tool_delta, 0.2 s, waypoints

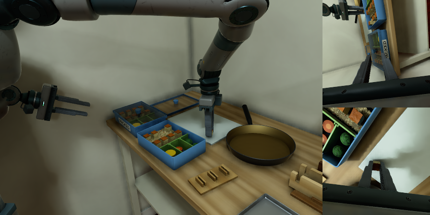R 150 482 804, 0 100 0, 39 0 92, 20. L -338 355 840, 82 45 37, -39 89 -22, 30. Base. Camera 512, -4 41 91, 100 9 0

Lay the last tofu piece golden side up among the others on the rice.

R514496469500500491499 L500500500 B500500500
